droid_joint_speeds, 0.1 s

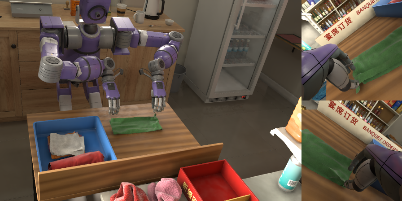R joints 120 13 -100 126 40 -101 114, 436 55 65, 14 3 -99, 99 -2 14, 27, tips 15 26 125, 21 68 125, 4 67 126, -13 68 122. L joints 112 88 -92 137 43 -51 60, 453 269 64, 14 -5 -99, -98 12 -14, 26, tips 15 -26 124, 21 -67 126, 4 -67 125, -12 -68 121. Torso joints 335. Base. Camera 1634 -404 927, -75 41 -52, 39 91 16

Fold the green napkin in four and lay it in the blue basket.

[0.04, 0.10, 0.08, 0.05, 0.02, 0.19, -0.31, 0.72, 0.000, 0.000, 0.000, 0.000, 0.000, 0.000, 0.000, 0.000, 0.000, 0.000, 0.000, 0.000, 0.06, 0.11, 0.05, -0.14, 0.61, 0.31, -0.94, 0.73, 0.000, 0.000, 0.000, 0.000, 0.000, 0.000, 0.000, 0.000, 0.000, 0.000, 0.000, 0.000, 0.008, 0.000, 0.000, 0.00]
